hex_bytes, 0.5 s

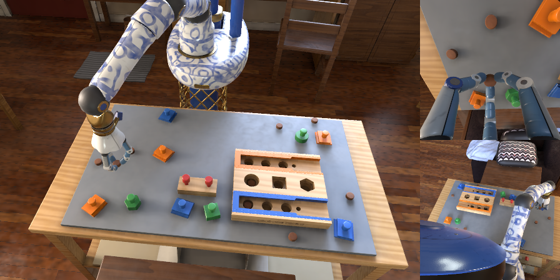R -287 758 563, -1 100 -1, 78 0 -63, 18, tips 0 -16 146, 15 9 146, -15 9 146. Base. Camera 843, 0 76 65, 100 -1 0

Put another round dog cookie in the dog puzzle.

BFCC357E17F47F57D1FA8800800800800800800800800800800800800
